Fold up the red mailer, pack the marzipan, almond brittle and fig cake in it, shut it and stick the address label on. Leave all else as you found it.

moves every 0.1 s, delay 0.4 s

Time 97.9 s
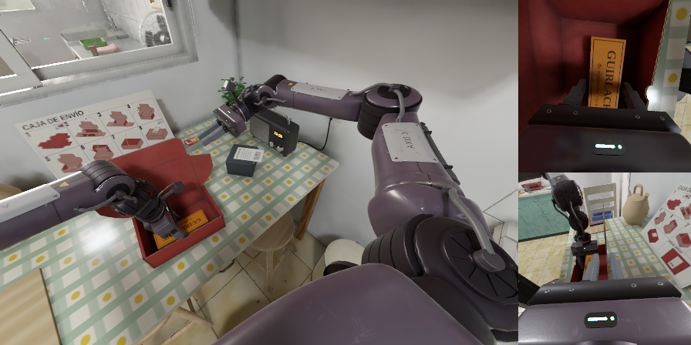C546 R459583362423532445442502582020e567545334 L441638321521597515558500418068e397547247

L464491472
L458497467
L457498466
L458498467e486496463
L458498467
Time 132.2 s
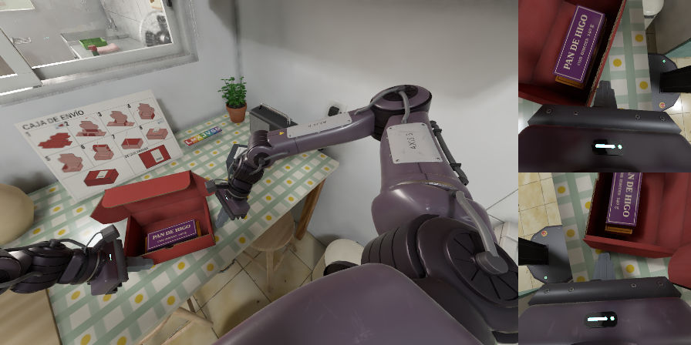C546 R474632323454584471446499584000e576545331 L428632290543585531558500419000e380543201

R510476535500530504540 L464476504504470499540
R505479534500528504535 L467478508503472499528
R499482533500526504500 L470482513503474498500
R494485532500524504500 L472485519503476499500
R488487530500522503500e489494509 L476488523503478499500
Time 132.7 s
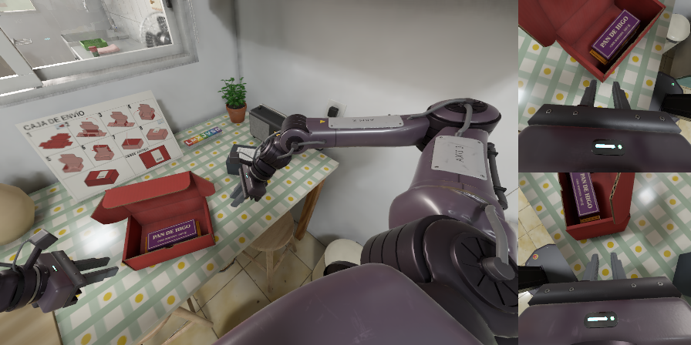C546 R483619340441580496490498600036e595547321 L408619289525581553589502455044e382545179

R484489529500521503500e480489514 L479490526503479499500e495491522
R482490528500520503500e476490516 L481491527503480500500e495490527
R483491526500518503500 L482491525503482500500e496492527
R490495515500511502500 L490494515502489499500e498495519
hold
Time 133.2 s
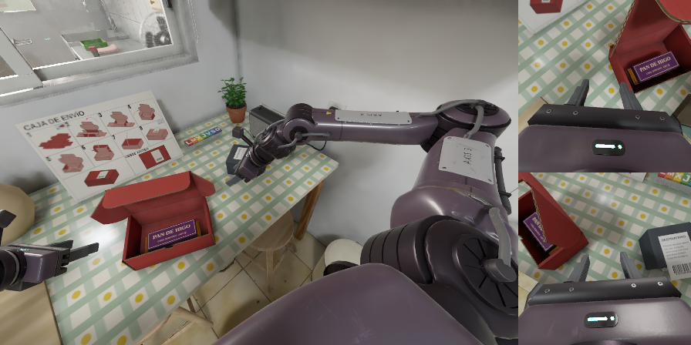C546 R478611357440576523535499594057e592545323 L394612300500577563600501499057e381543183

hold
hold
hold
hold
R500500500 L500501499
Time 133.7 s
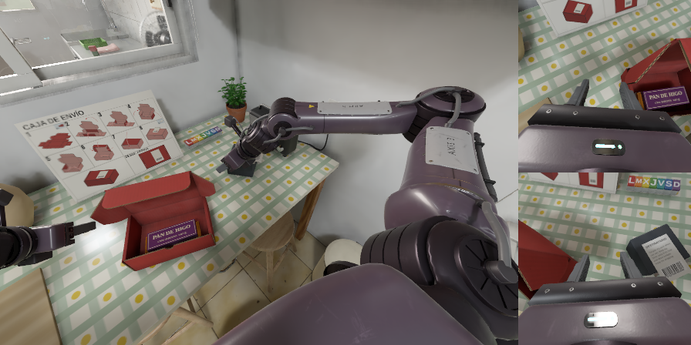C546 R474609365443575534551501586057e586543326 L389609307490576564599500516057e381541189

R500500500 L500501499
hold
L500499499
hold
hold
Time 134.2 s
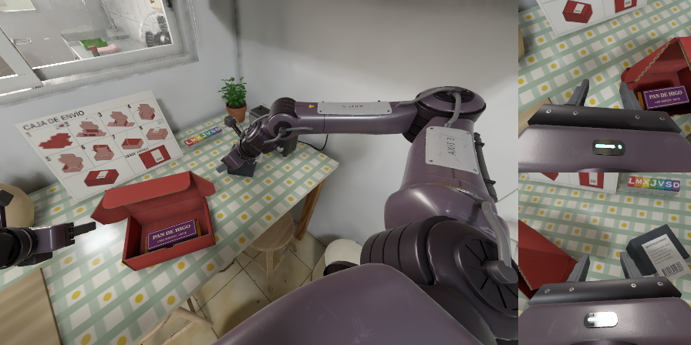C546 R474609365443575534551501586057e586543326 L389610307490576565599500516057e381541189

R504498483500507500500 L496498508500507500500
R507498467499514500500 L492497517500514500500
R508498462500517500500 L491497520500517500500
R507498465500516500500 L492497518500516500500
R502498476500510500500 L499498510500509500500
R497500487 L507499501500503500500
R493501487 L515500496
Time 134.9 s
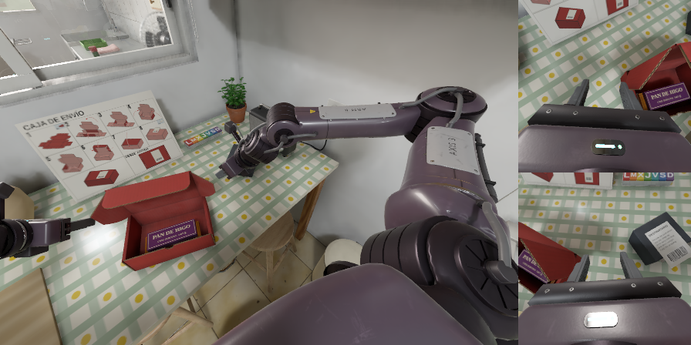C546 R476609354449575543565501576057e585543327 L385609313501576565600500499057e380541194

R490501484500497500500e483494507 L520501494501502501500
R486501485501491500500e492496503 L519501496501508501500
R485500489502484500500 L517501501501515500500e500497506
R486500495502477500500 L516500506502523501500e501495515
R486499500502471501500 L514498509503530502500
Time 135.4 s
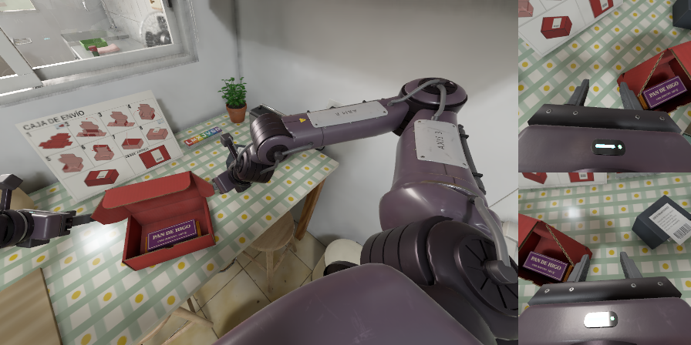C546 R474609344452575546570501571057e578540330 L390609314507576565599500489057e380541195

R487498502503468501500 L512497510502532502500
R487496501504467500500 L511497509502532502500
R486496500504467499500 L511497509502532502500
R486496499504467500500e485493507 L511497508502532502500
R487495497504468499500 L513496506502532503500
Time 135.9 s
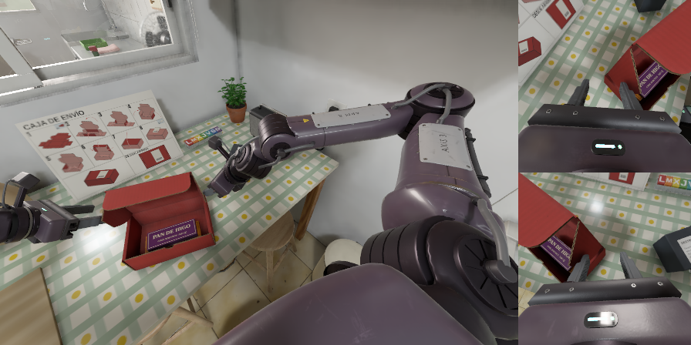C546 R465609342436573523532497595057e584543328 L398609318534574558584504446057e380538203

R487495496505468499500 L514495505502532504500
R486495495505468499500 L515496505502532504500
R487495495506470499513 L514495504504530504513
R491493497513480504500 L511494500513521505500
R495491498521491510500e510496496 L506492497523510504500
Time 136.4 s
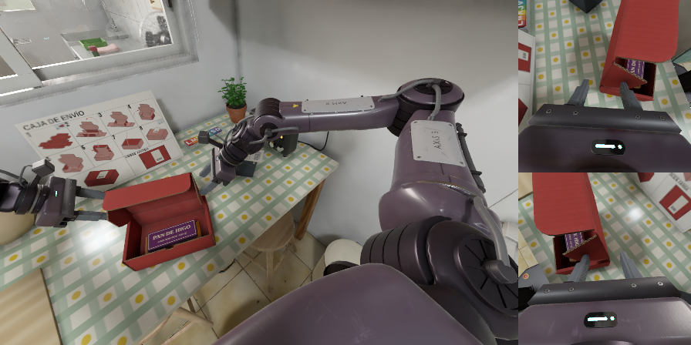C546 R459608341434574490475490596057e579541330 L403608322557575534541509409057e385534220

R499489496525497512500 L504490493527504505500
R500488495526499512500 L502489493528501507500
R501491497526500511500 L502490496528500508500
R501493498525501509500 L502492498525500508500
R500496499515501505500 L501495499515500505500
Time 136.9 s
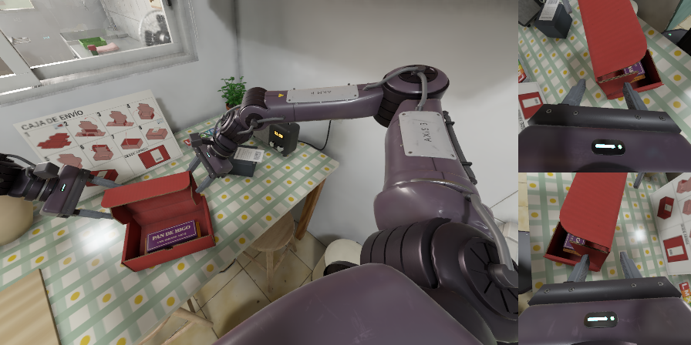C546 R454603340432573488444459572067e574536331 L408604322559574532501540408070e387529223

R500499499505500502500
hold
hold
R501499496501500501500 L502500498502500500500
R503500493503501502500 L503500496504500501500
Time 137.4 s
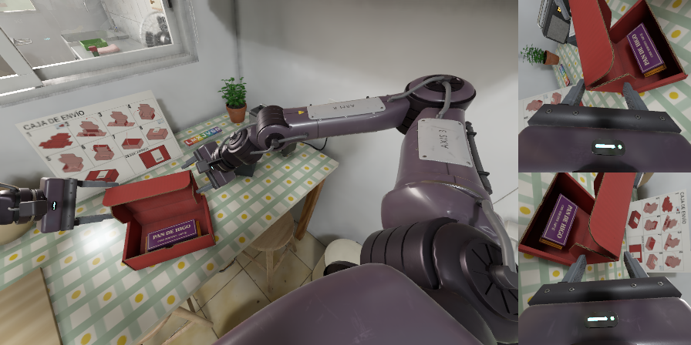C546 R454600340424563512451431553070e581539329 L409600322552564557494569427070e382533207

R503501493504501502500 L503500495504500501500e498507495
R503501493504500501500 L503500496504500501500e497509493
R503502493505500502500 L503502495505500502500
R503503491506500503500 L503503494506500502500
R504503490508500503500 L504503491508500503500
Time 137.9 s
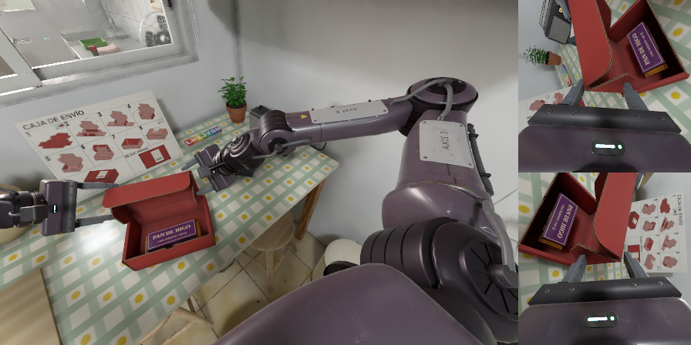C546 R455601338422561515452428550070e583540328 L409601321551563559493571430070e381535204

R504503490508501503500 L504503490509500503500
R503502493505501502500 L503502493
L502500498502500500500
L501500500
hold
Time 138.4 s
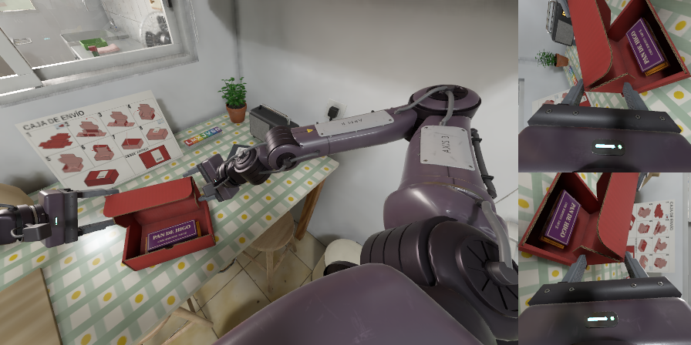C546 R456602334420556521455421541070e585543327 L410603318548558566490578439070e380538198

hold
R500499499
hold
R499498498
hold
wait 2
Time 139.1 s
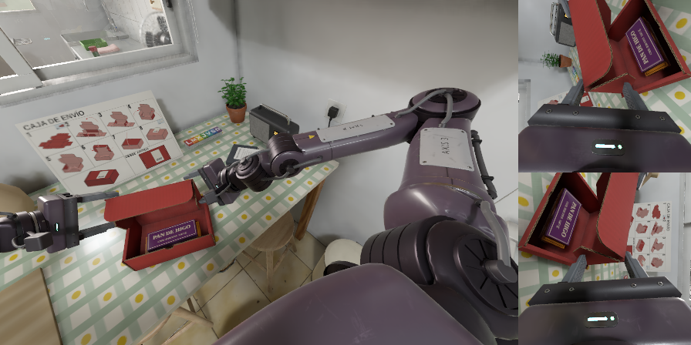C546 R457603333420555523456419540070e586544327 L411603317548556568489580441070e380540196

R501501495503499501500 L501501495503500501500
R501503491506499502500e499502501 L502503491506500502500
R502505489507500503500e499504501 L503504489507499503500
R503506489508500503500 L503505489508500503500
R504506489508500503500 L504506488508500502500e501514486
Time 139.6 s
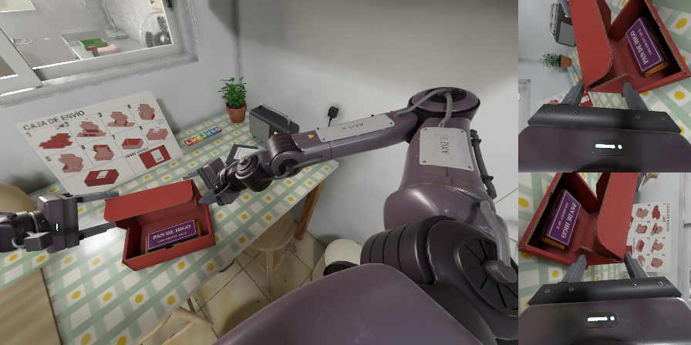C546 R457603332419554524456418538070e586544327 L411603316548555569489581443070e380540194

R503507489507500503500e502516500 L504507489507500502500e501515487
R503508489507500503500 L504508489507500502500e501511488
R504509490507501503500e499517501 L505509489507500502500e501505494
R504509489506500503500e498518501 L505510489506500502500e501509490
R504510489506500502500e496517501 L505510489506500502500e502513489
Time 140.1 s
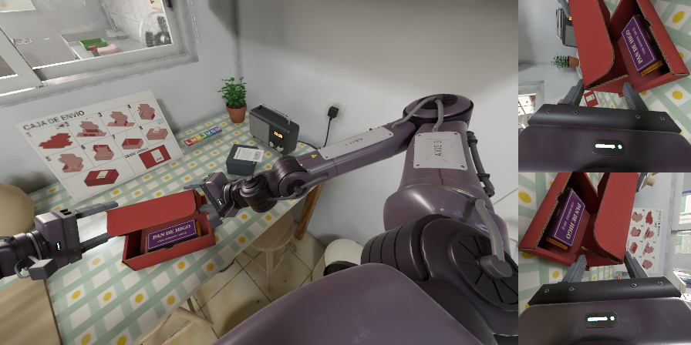C546 R458606326417546531461412525070e587549327 L412607311545547576485588455070e381546185

R503510490506500502500e494518502 L504511490506500502500e502510492
R503509491505500503500e494520501 L503509491505500502500
R502506495503500502500 L503506494503500501500
hold
L501500499
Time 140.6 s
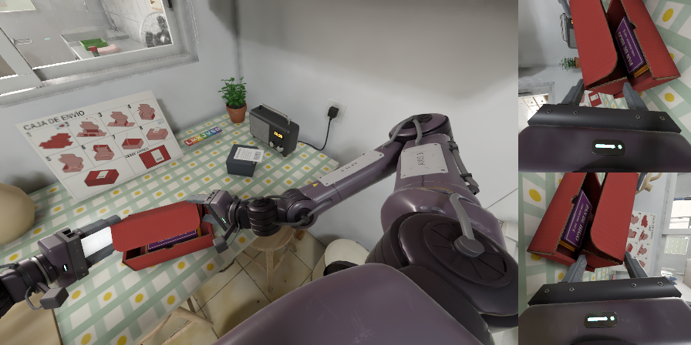C546 R460611322415539536464408516070e586556327 L414612306543540581482592465070e382550180

hold
R501499499499500499515 L501500499498500500515
R503500496494499495500 L500501496491501501500
R506502494488497490500e509478497 L500502492484501501500
R509503495486497487525 L500502490481501501525
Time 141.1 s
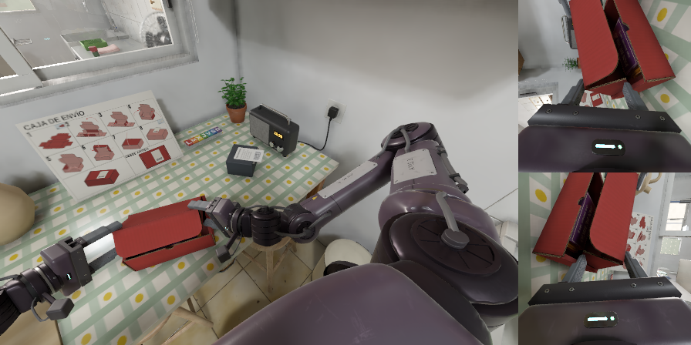C546 R460614320415536537466407512070e585561327 L415614304543537582480593468070e382552178

R509502495484499487500 L500502490480501500500
R508501494482500489500 L500500491480500498500
R506502494481500489500 L500501491479499496500
R506502493480501489500 L501500492478499495500
R505500495480501490500 L501500494478499495500
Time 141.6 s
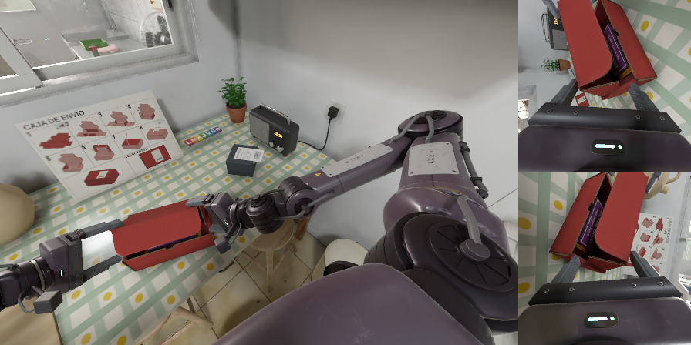C546 R463614318422557524450419529095e588552326 L414615300543559568479580444096e382548181

R503498497480501491500 L501499496479499495500
R501497498480501491500e486487506 L502498498479499495500
R500497498480501491500 L502497499479500494500e502483540
R500496501477500489500 L500497500474500493500
R499495504471500486500 L498497503468500493500
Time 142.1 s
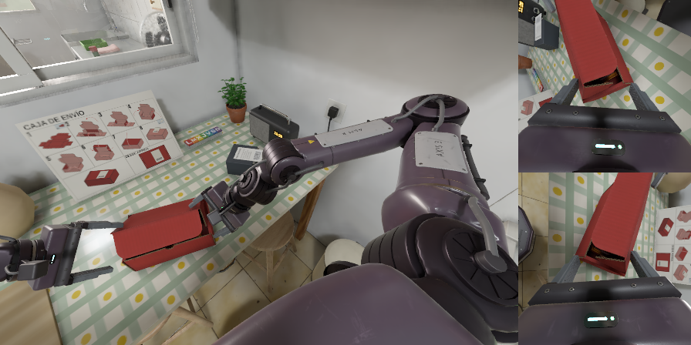C546 R465614315435576500437446556095e583546329 L414615297549577541487553416096e380541193

R499495506469500485500 L499496506467499493500
R498494506473501488500 L500495507471499493500
R498493504476501490500 L501495505475499493500
R499494501484500494500 L501495503484499495500e537493552
R500497499494500498500 L501497501494500498500e520496524
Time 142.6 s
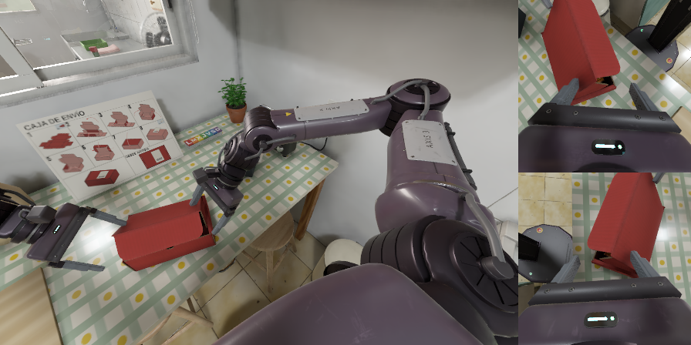C546 R465613316451580466431488572095e575542332 L414613298559581504492511401095e383534216

hold
hold
L500501498
hold
hold
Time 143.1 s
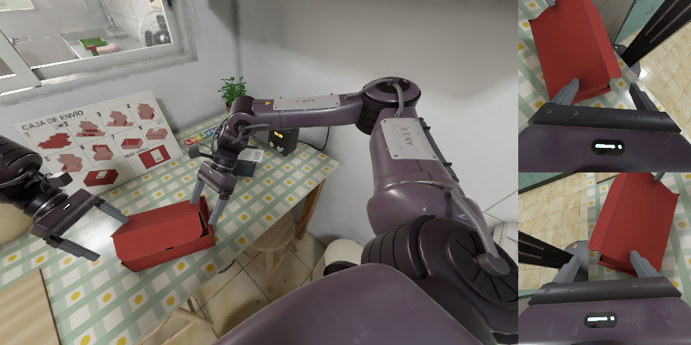C546 R464610318460572443432519571095e565542334 L414610300566573481494481402095e399528243

R500501500
hold
hold
R494501496503509492500 L509502499497491508500e488501485
R487502493507518485497 L517503501495481516497e475506468
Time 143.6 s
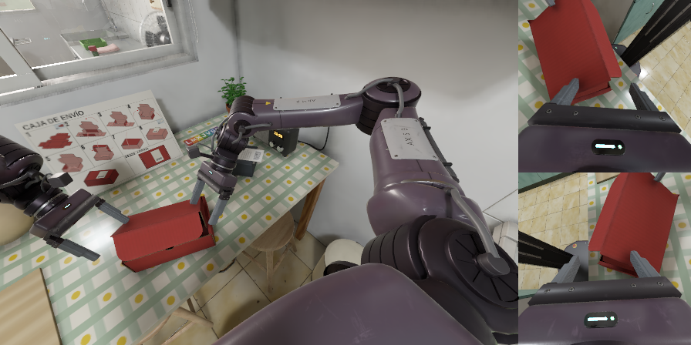C546 R464610318460572444432518571095e565542335 L414611300566573481494481402095e399528244

R484502491512522485500 L518503502500477519500e473511461
R485503493516522489489 L515505503505478520489e478511464
R491505498518514496500 L509506504511486515500e484509470
R497506502517505503486 L503506504515495508489e488508473
R499507504517501506500 L500506505517499506500
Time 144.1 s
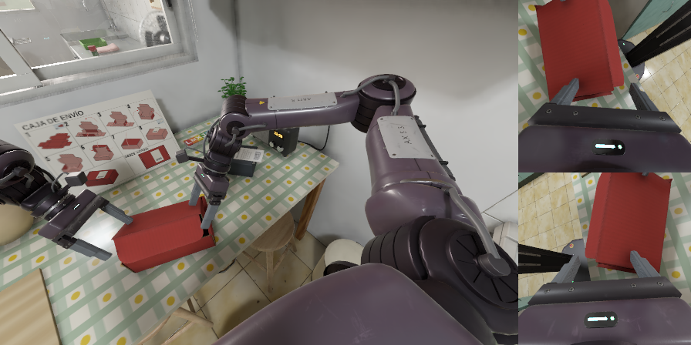C546 R460612316462584460453520586095e561540335 L419612301553584493520480404093e390530231

R499506505517500506488 L499505505517500506489
R498503505515500506500 L498504505516500505500
R499503504513500505500 L498504505513500505500
R500503503510500504500 L499504503510500504500
R501505500507500503500 L501505500507500502500
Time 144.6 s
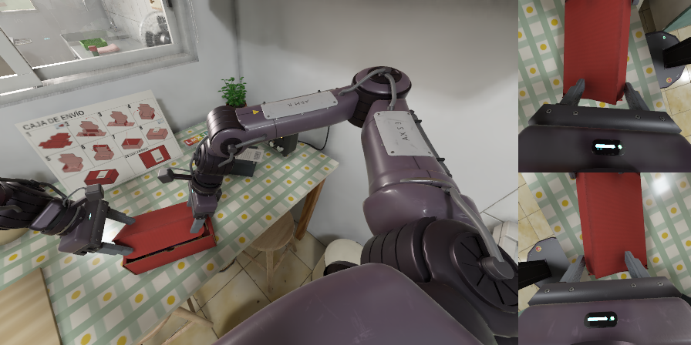C546 R456615318456590495466488593062e558538336 L421615304536590524534511407063e383535214

R502509497506500502500 L502510496507500502497
R502513494505500502529 L502514494505500502528
R503512492494500498500e497504501 L503513490493500498500
R504509491482500493500e498502501 L504510489481500493500
R503508493478500492500e496503501 L504509492478500492500
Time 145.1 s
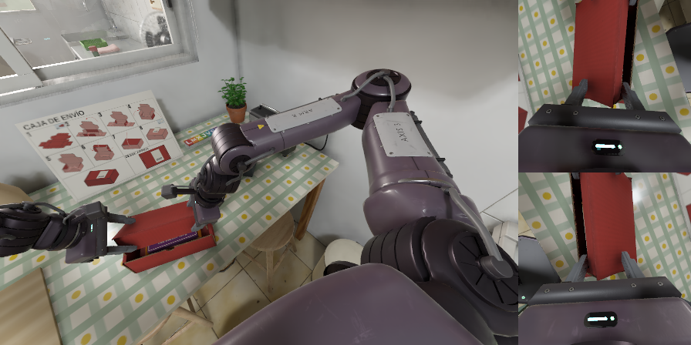C546 R456618318450586511467469589062e559540336 L420618305530586541533531411060e380540206

R502509495480500493500 L503511494479500493500
R501508497485499494500 L502510497483500494500
R501507498489499496500 L501508498487500495500
R501504498494500498500 L501505498
R501502498 L501503498497500499500
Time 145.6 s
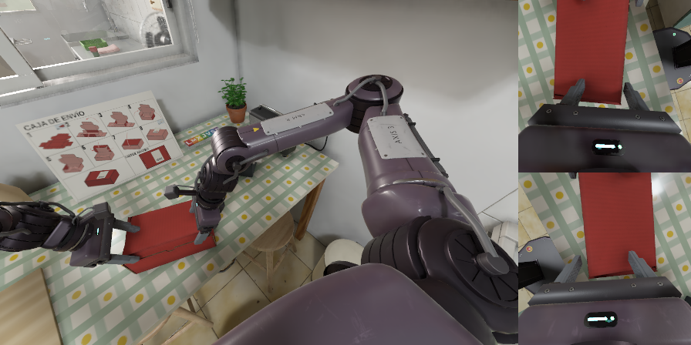C546 R457624315458590488466497594091e557542336 L421624301538591518535504406087e383539217

hold
hold
R506492488502500501460
R510483478507500502460
R512486475513501504460
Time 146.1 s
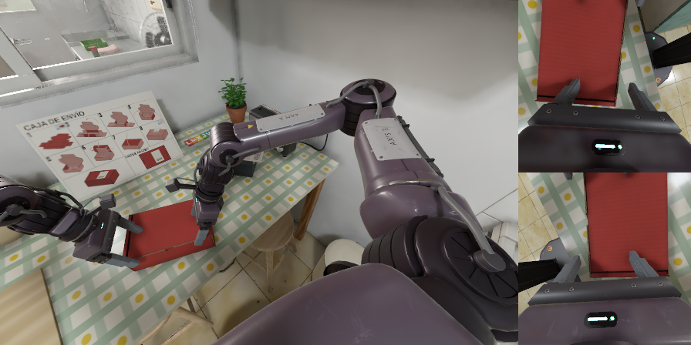C546 R457626315461590479465507593091e556544337 L421626302543590508535492407091e384539224

R513497476517501506500
R511505479518501507500e494498500
R507510482517501506460
R503516487515501505467
R500522491514501505500
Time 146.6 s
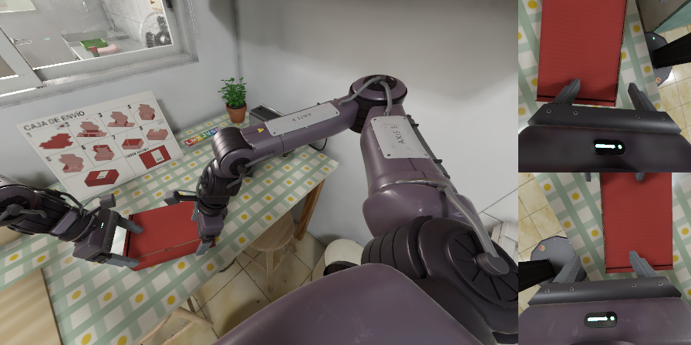C546 R462621305456590495466488593080e559542336 L421625302542590508535492407091e384539224

R498525495513501505500
R497524498511501504500
R496517503507500502500
R497509509e504503499
R500504515500495500500e524493500
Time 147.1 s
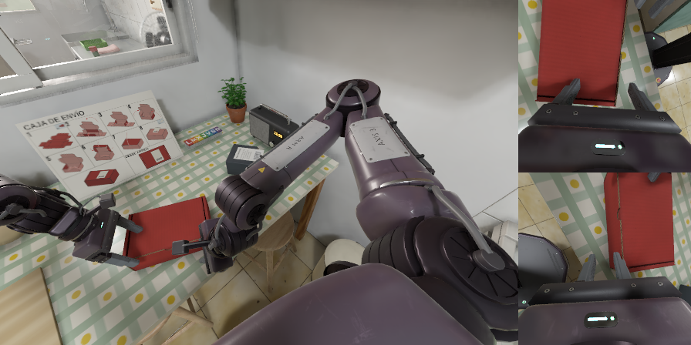C546 R464630298448583519470461587032e550544337 L421625302543590508535492407091e384539224

R502501518500491500500
R502499521500489501500
R501499522500489501500
R500499522501489501500
R499499521501489500500
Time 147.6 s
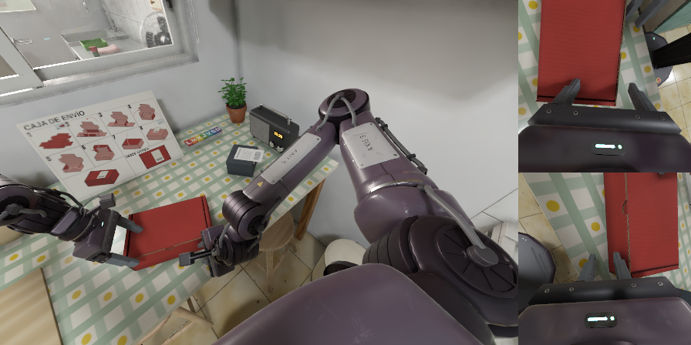C546 R463637304444580522466453581032e552548338 L421625302542590509535492407091e384539224

R498500521500489500500e519505496
R497500521500489500500e516507496
R497500521500489500500e508501498
R496499519500489500500
R497500512
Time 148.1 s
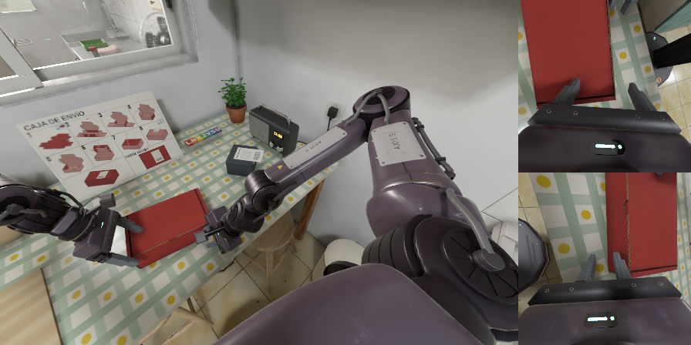C546 R463637314440579510449453572032e568548335 L421625302542590508535492407091e384539224

hold
R499500501500500500500
hold
R501499499 L501501497498500500460
R506493494501503501500 L495488498498498502460
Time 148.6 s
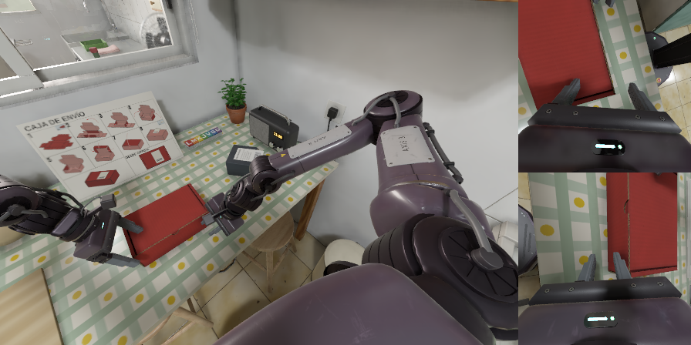C546 R462637322439579501439453564032e571548334 L421626302542590508535492407091e384539224

R514486491503506502500 L487476502497495505460
R523482503506504505500 L482476516497490510500
R530482519509500508500e553510473 L480484530497485514500e518482530
R534484531511498510500 L478489539496483517460e524485539
R535485535513497510500 L479491538496483517460e527490542
R534484536514497510500 L488495522498489511465
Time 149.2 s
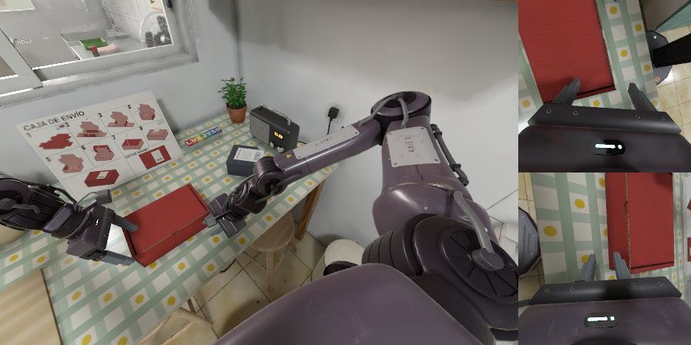C546 R467633320437578507444449565032e581548330 L418620303537593508541492409090e386535225

R534484535513497510500 L495498506
R533484534513496510500
R533485535513496510500
R532488538513497510500
R529491540512497510500
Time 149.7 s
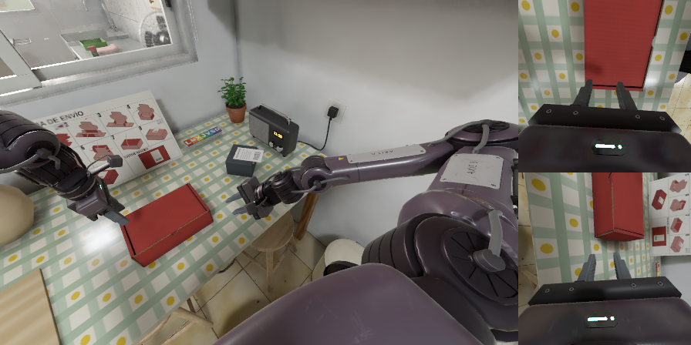C546 R482625335425563519452428551032e604553310 L408615319511599508563499423037e395529239

R525495541511497509500
R523498543511498508500
R520501544510498508500
R518504546510498508500
R517505548510498508500
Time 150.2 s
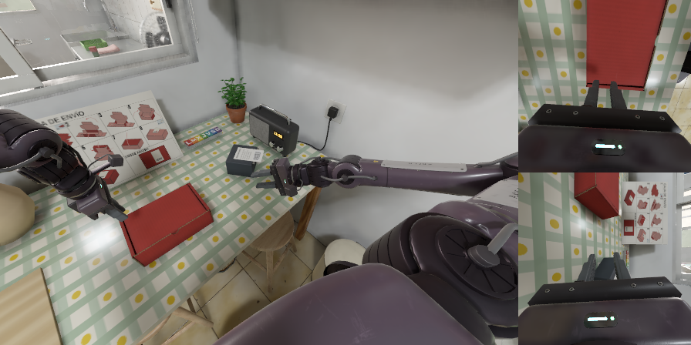C546 R502617360412540526467409526032e614554296 L407615319511599508564500423020e395529240

R516505544509498507500e470508537
R509502525505499504500e480509521
hold
R500496499
hold
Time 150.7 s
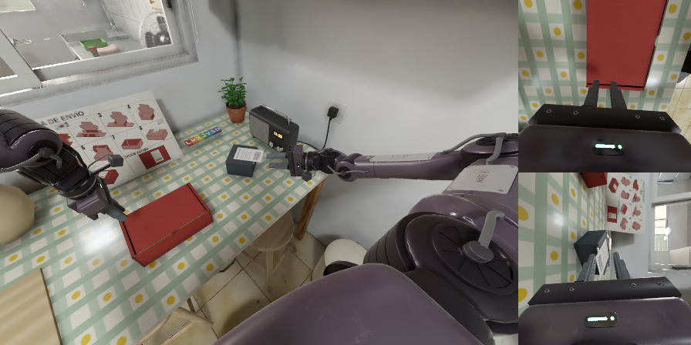C546 R513620386406521528480402507032e603555312 L407615319511599508564500423020e395529240

hold
R500500500501500500500
R496504501
R489511502
R484514504
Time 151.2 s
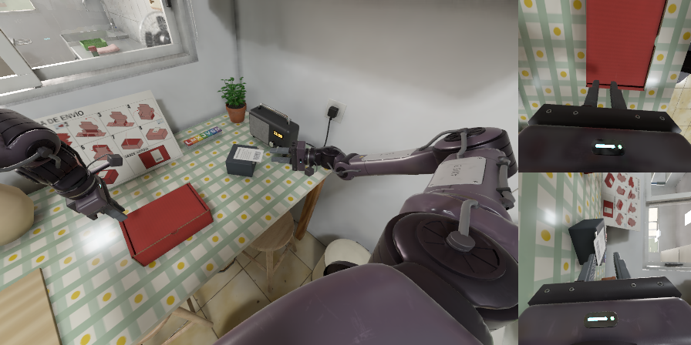C546 R514620390406518528482402504032e602556314 L407614319511599509564500423020e395529240

R482511504
R482507504
R483504503
R488502502500501500500
R495500500
